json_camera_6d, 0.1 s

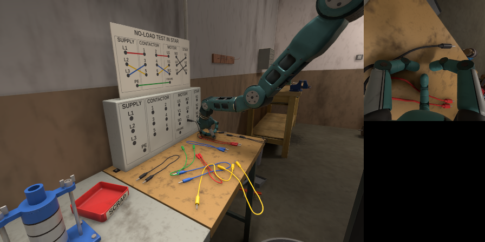R 192 87 1042, 47 72 52, 83 -16 -53, 24, tips 0 -20 136, 18 10 136, -17 10 137. Base. Camera 381, -4 -96 -27
{"arm": {"position": [0.192, 0.087, 1.042], "rotation": [0.299, -0.677, 0.673, 0.833, -0.160, -0.530], "gripper": 0.024, "thumb": [0.000, -0.020, 0.136], "index": [0.018, 0.010, 0.136], "middle": [-0.017, 0.010, 0.137]}, "base": [0.000, 0.000, 0.000]}

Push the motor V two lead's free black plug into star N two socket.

{"arm": {"position": [0.192, 0.093, 1.043], "rotation": [0.299, -0.676, 0.673, 0.833, -0.159, -0.530], "gripper": 0.015, "thumb": [0.000, -0.016, 0.137], "index": [0.014, 0.008, 0.136], "middle": [-0.014, 0.007, 0.137]}, "base": [0.000, 0.000, 0.000]}
